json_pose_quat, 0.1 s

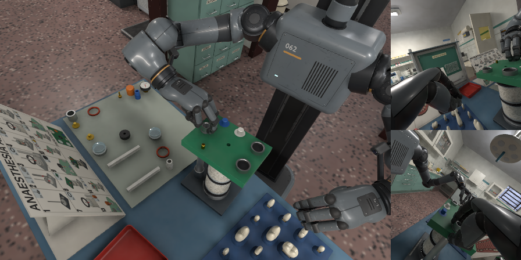R 497 -111 250, -6 38 -92, -4 92 38, 25, tips 17 26 123, 25 64 124, 6 71 125, -13 42 57. L 530 177 235, 23 -53 -82, -84 32 -44, 0, tips 16 -38 123, 24 -49 124, 6 -50 124, -13 -51 121. Base. Camera 849 101 723, -53 -35 -77, -62 78 7
{"right": {"position": [0.497, -0.111, 0.250], "rotation": [0.025, 0.025, -0.981, -0.192], "gripper": 0.025, "thumb": [0.017, 0.026, 0.123], "index": [0.025, 0.064, 0.124], "middle": [0.006, 0.071, 0.125], "ring": [-0.013, 0.042, 0.057]}, "left": {"position": [0.530, 0.177, 0.235], "rotation": [0.045, 0.504, -0.810, 0.297], "gripper": 0.000, "thumb": [0.016, -0.038, 0.123], "index": [0.024, -0.049, 0.124], "middle": [0.006, -0.050, 0.124], "ring": [-0.013, -0.051, 0.121]}, "base": [0.000, 0.000, 0.000]}

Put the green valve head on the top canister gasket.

{"right": {"position": [0.497, -0.112, 0.251], "rotation": [0.024, 0.025, -0.979, -0.199], "gripper": 0.010, "thumb": [0.019, 0.051, 0.116], "index": [0.024, 0.054, 0.121], "middle": [0.006, 0.052, 0.116]}, "left": {"position": [0.529, 0.177, 0.235], "thumb": [0.016, -0.041, 0.122], "index": [0.024, -0.051, 0.124], "middle": [0.006, -0.050, 0.123], "ring": [-0.013, -0.052, 0.121]}}
